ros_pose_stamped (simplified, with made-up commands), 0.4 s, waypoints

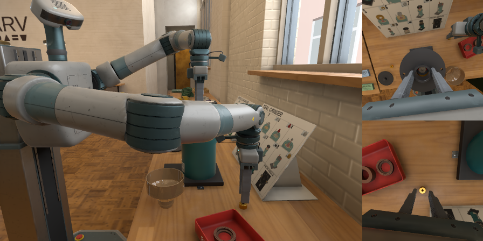R 701 -204 48, 0 0 -100, 15 99 0, 40. L 571 7 284, -1 0 -100, 1 -100 0, 57. Base. Camera 508 -823 449, -1 97 -24, 100 0 -2
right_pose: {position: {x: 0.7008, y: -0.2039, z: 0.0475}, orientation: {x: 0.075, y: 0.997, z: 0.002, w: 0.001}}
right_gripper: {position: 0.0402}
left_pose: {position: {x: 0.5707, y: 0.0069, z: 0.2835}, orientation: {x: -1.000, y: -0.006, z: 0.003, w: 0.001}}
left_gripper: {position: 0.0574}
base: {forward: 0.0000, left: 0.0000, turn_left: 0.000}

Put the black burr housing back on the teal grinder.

right_pose: {position: {x: 0.7007, y: -0.2040, z: 0.0476}, orientation: {x: 0.075, y: 0.997, z: 0.002, w: 0.001}}
left_pose: {position: {x: 0.5707, y: 0.0079, z: 0.2752}, orientation: {x: -1.000, y: -0.006, z: 0.003, w: 0.001}}
left_gripper: {position: 0.0483}
base: {forward: 0.0000, left: -0.0001, turn_left: 0.000}
